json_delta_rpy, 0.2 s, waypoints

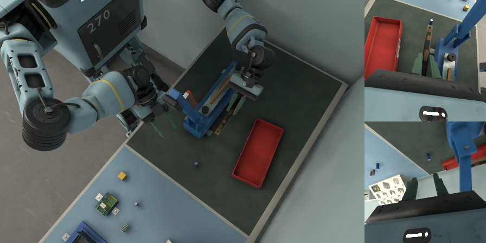R 447 -144 167, 69 -13 -71, 19 98 0, 40. L 564 73 121, 7 -73 -68, -100 -9 -1, 15. Base. Camera 726 -350 1055, -27 27 -92, 76 64 -4

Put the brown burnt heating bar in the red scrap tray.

{"right": {"position": {"x": -0.6, "y": -0.8, "z": -0.1}}, "left": {"position": {"x": -0.7, "y": -0.8, "z": 0.1}, "rotation": {"roll": 0.1, "pitch": 0.0, "yaw": 0.0}, "grip": 0.00}, "base": {"forward": 48.6, "left": -1.9, "turn_left": -3.9}}
